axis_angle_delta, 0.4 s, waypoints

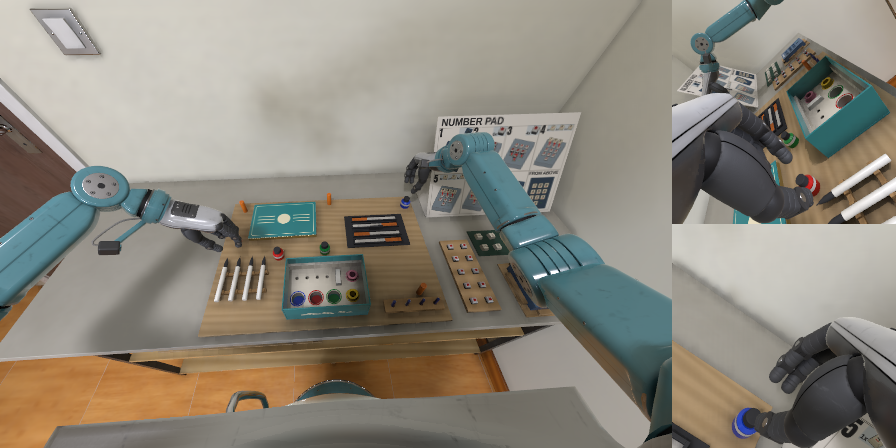R 659 -270 907, -1 18 -98, 100 0 -1, 30, tips 15 24 125, 24 69 125, 7 69 125. L 436 220 953, 2 -20 -98, -7 98 -20, 17, tips 15 -25 125, 15 -70 125, 6 -43 74. Base. Camera 132 -5 1391, 62 -4 -78, -6 -100 0

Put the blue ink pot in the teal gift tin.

right position: 0.2 -0.1 -5.8; rotation: -0.48 -0.73 -0.49 0.8; gripper: 3.0; thumb: 0.0 0.0 0.0; index: 0.0 0.0 0.0
left position: 0.0 0.0 0.0; gripper: 1.7; thumb: 0.0 0.0 -0.1; index: 0.0 0.0 0.0; middle: 0.0 0.0 0.0
